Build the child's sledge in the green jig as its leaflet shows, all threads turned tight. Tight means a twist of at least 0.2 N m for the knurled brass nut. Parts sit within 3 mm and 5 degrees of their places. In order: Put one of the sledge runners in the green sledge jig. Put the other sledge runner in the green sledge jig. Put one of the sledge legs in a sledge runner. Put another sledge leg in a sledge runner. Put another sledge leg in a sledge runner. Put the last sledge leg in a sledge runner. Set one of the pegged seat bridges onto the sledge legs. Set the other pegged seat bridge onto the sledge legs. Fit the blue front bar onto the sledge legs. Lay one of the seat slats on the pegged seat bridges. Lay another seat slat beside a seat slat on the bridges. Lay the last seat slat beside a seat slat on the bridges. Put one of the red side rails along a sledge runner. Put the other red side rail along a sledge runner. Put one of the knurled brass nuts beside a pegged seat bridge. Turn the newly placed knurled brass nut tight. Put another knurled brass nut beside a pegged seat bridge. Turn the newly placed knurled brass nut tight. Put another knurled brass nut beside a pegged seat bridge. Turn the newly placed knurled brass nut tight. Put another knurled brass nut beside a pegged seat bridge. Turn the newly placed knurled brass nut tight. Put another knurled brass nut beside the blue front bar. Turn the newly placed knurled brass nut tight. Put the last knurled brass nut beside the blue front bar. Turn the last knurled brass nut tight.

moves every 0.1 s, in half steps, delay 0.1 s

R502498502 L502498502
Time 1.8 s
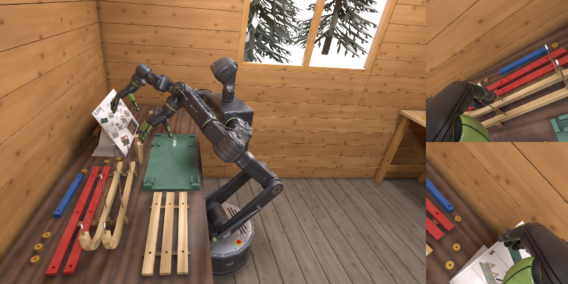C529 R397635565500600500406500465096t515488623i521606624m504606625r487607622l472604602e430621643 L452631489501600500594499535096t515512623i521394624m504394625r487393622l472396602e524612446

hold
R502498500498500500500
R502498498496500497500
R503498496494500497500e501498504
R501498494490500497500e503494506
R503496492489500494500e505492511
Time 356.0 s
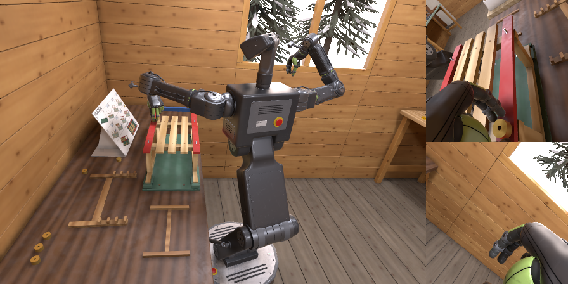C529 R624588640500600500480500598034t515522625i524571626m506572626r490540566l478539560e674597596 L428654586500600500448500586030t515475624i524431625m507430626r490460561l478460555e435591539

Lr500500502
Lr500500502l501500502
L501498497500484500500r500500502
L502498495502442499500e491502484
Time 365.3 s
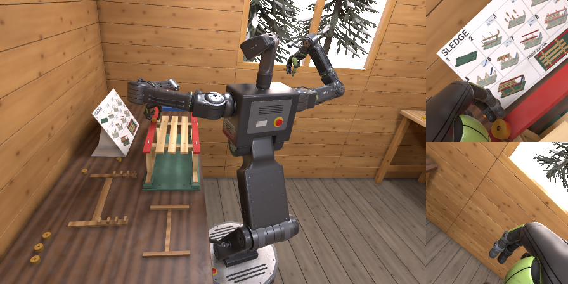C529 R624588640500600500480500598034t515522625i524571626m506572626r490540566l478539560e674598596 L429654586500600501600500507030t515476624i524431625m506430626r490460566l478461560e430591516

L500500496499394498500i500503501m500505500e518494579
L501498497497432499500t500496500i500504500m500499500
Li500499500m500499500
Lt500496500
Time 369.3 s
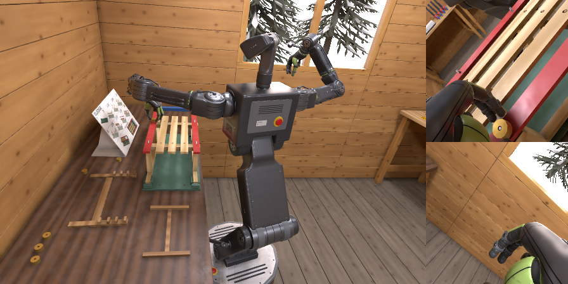C529 R624588640500600500480500598034t515522625i524571626m506572626r490540566l478539560e674597596 L428654585499600500401499513030t516476624i524431625m506430625r490459563l479461557e431594527

L502498495502380499500r500500502l500500502
L503496496502382499500
L502496499504386498500r500500502
L503496501504398498500r500501501l501500501
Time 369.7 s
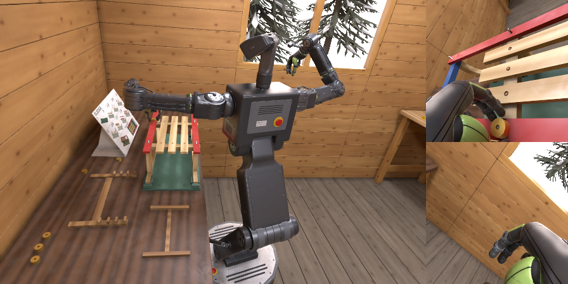C529 R624588639500600500480500598034t515522625i524571626m506572626r490540566l478539560e674597596 L428654585499600499426499433031t515476624i524431625m507430625r490459565l478460559e429596504

L503496501502410499500
L504496500503416501500t500496500i500505500m500505500
L504496500503420501500
L503496501502422499500t500496500i500506500m500506500
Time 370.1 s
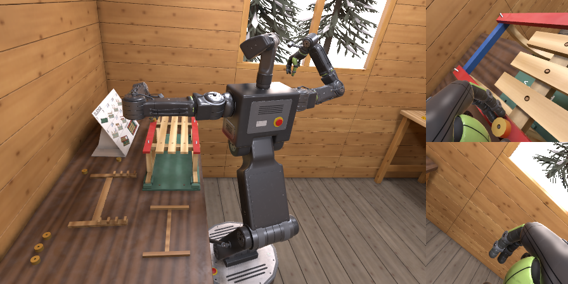C529 R624588640500600500480500598034t515522625i524571626m506572626r490540566l478539560e674598596 L429655585500600499483499402027t515474624i524433626m507432626r490460566l479460559e431599489

L502498499502424499500t500496500i500501499m500500499
L500498500503446501500t500496500
Lt500496500i500499500
Lt500499500i499501500m500502500
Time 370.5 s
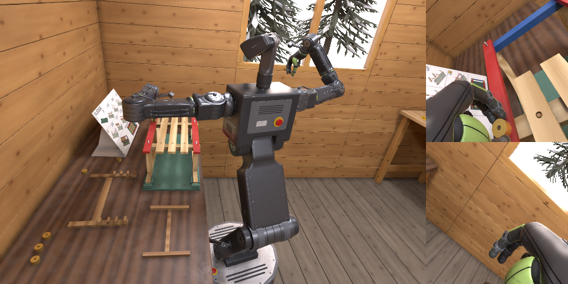C529 R624588640500600500480500598034t515522625i524571626m506572626r490540566l478539560e674598596 L429654585500600500527500404022t515471624i524435625m507433625r490460566l479460559e432600486

Lt501491497i499505499m500505499r500500498l500500498
Lt501490497m499506499r500500497
L501498497499524498500t501488496i499505498m499506498l500500497
L498498496499556498500t501486496i499506499m499506498r500500497
L498498496500566500500t501485495i499507498m500507497r500500497l501500498
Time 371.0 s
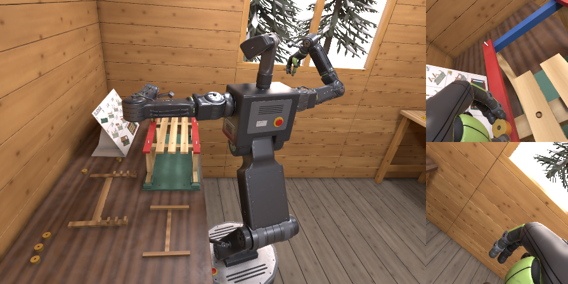C529 R624588640500600500480500598034t515522625i524571626m506572626r490540566l478539560e674598596 L429654585500600500521500402019t516469624i524436625m506435625r491460563l479460557e432600486

L499496498501542502500t499485495i499509498l501499498
L502498499501516502500t496483494i499511497m500507497r500500497l500499498
L502498499t495481493i499512496m500508497l500500498
Lt495480493r499499497l500500498
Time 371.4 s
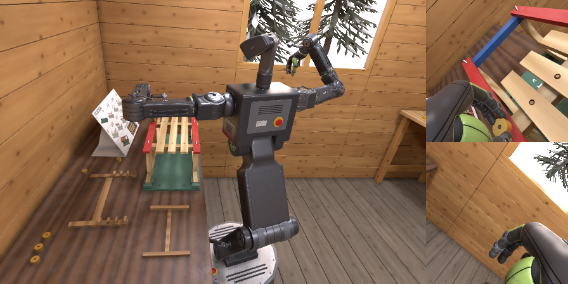C529 R623588640500600500480500598034t515522625i524571626m506572626r490540566l478539560e674598596 L429654585500600500490500400017t520468624i524436625m506436624r491460560l479460555e432600487

L502498499500508500500t494480492l500500498
L501498497500536500500l500499498
L499498498498566501500
L499498498500560500500r500499499l500499499
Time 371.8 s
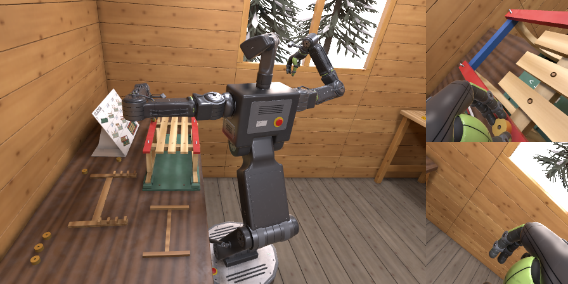C529 R624588640500600500480500598034t515522625i524571626m506572626r490540566l478539560e674598596 L429654585500600500479500402017t519468624i524436625m505436624r490459557l479459552e432599488

L502496499500532500500t494481493
L501496497500510500500
Lt492480493m501508497r500498499
hold
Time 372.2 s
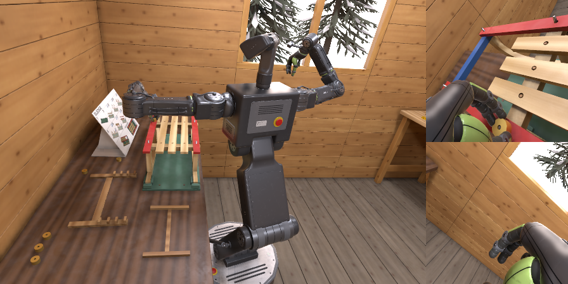C529 R623588640500600500480500598034t515522625i524571626m506572626r490540566l478539560e674598596 L429654585500600500454500411017t519468624i524436625m505436624r490458557l478458551e431599492

L501498497501522502500
L499498498499560503500t491481493
L499498498498566501500
L500498500499538498500
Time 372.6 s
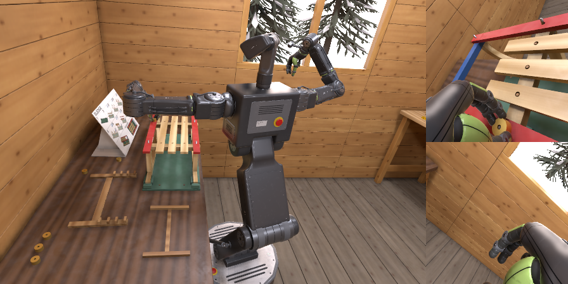C529 R624588640500600500480500598034t515522625i524571626m506572626r490540566l478539560e674598596 L428654585499600500438500422017t519468624i525436625m506436625r490457556l478458551e430598496

Lt489481492i498510497
hold
L501498497501502502500
hold
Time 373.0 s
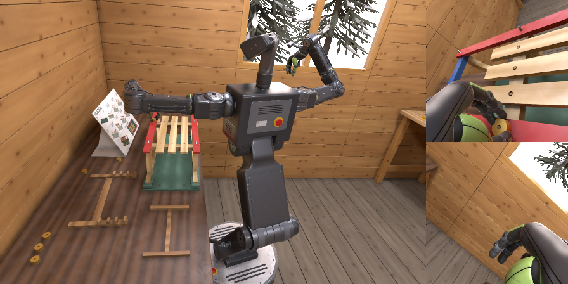C529 R624588640500600500480500598034t515522625i524571626m506572626r490540566l478539560e674598596 L428654585500600500426500433016t520468624i525437625m505436625r490457556l478458551e429598501

hold
L502498499500520500500e500492521
L500498500500538500500
L500498500498530501500
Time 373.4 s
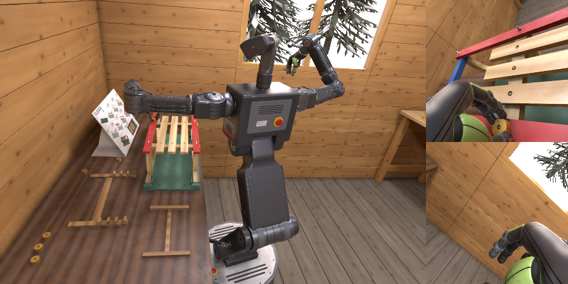C529 R624588640500600500480500598034t515522625i524571626m506572626r490540566l478539560e674597596 L428654585500600501423500437016t520467624i525437625m505436625r490457556l478458551e429598502

L502498499
Lt492482493m501509496
L503498496500502500500
hold
